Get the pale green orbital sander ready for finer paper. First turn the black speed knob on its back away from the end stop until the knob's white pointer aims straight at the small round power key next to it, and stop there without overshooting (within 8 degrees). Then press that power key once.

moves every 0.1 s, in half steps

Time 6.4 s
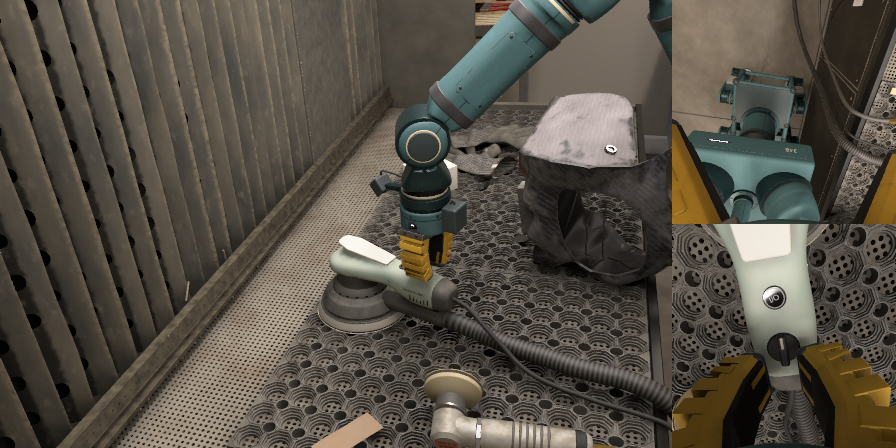C528 R523630449500600500564500577020e591531442 L624569325500600500407500536087e698529363

hold
hold
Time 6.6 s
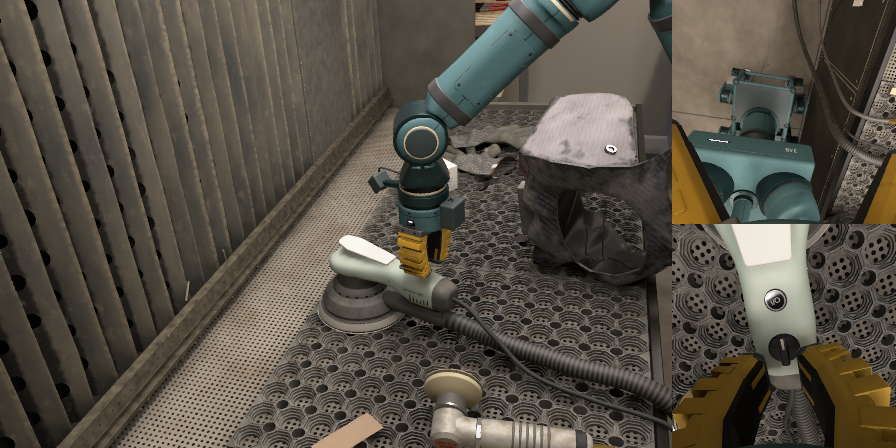C528 R523630449500600500564500577020e591531442 L624569325500600500407500536087e698529363

hold
R495502511
R491502521
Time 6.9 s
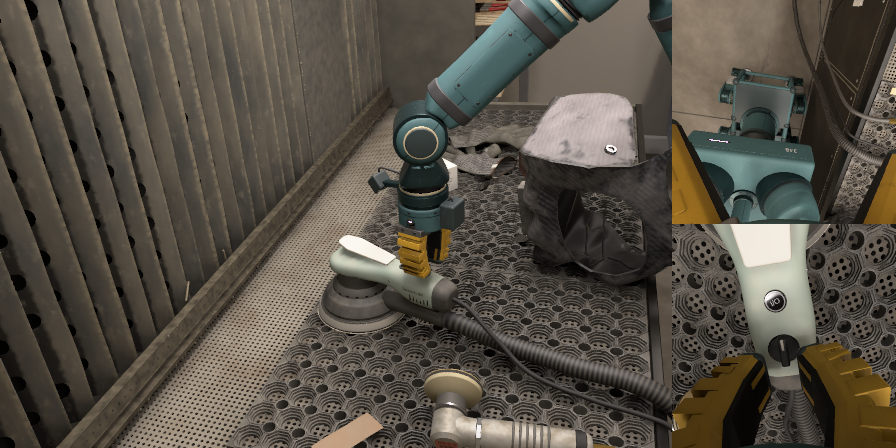C528 R523630450500600500564500577020e590531441 L624569325500600500407500536087e698529363

R485502534
R480502543
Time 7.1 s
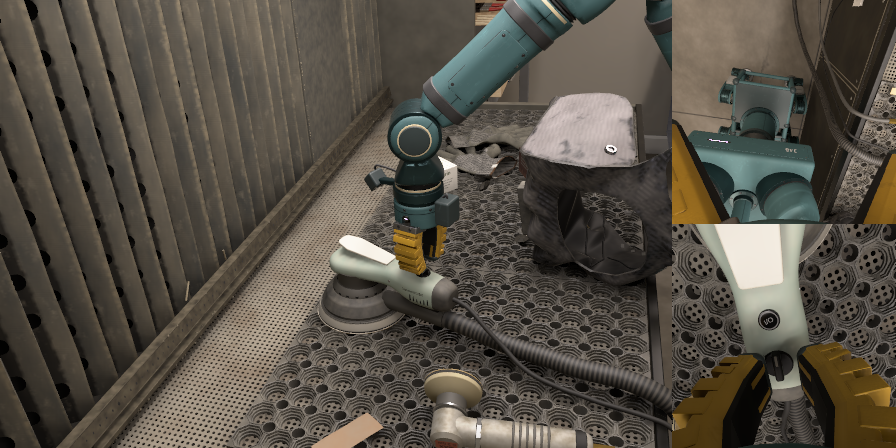C528 R521630453500600500564500577020e589532441 L624569325500600500407500536087e698529363

R483504539
R488506528
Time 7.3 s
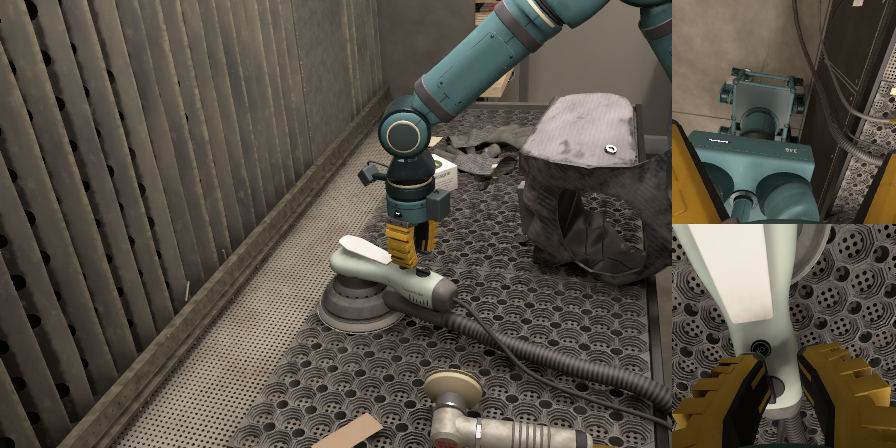C528 R519630457500600500564500577020e586533441 L623569325500600500407500536087e699529363

R494510515
R497514506
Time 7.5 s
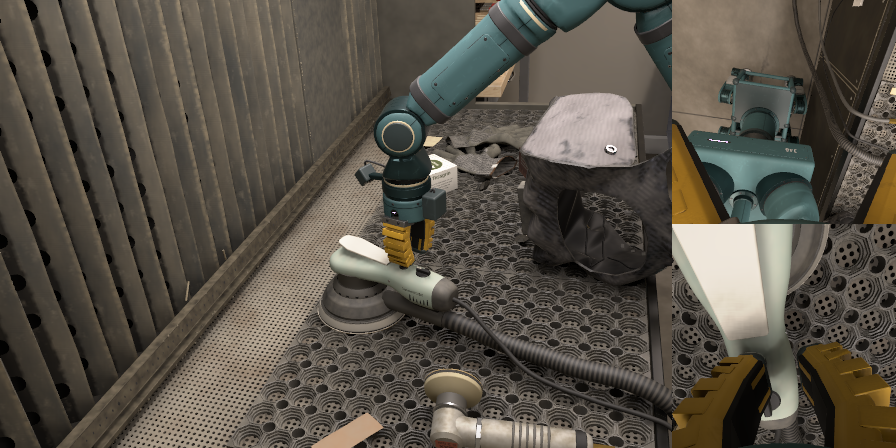C528 R518631459500600500564500577020e585534440 L624569325500600500407500536087e699529363

R500514500
R500512498
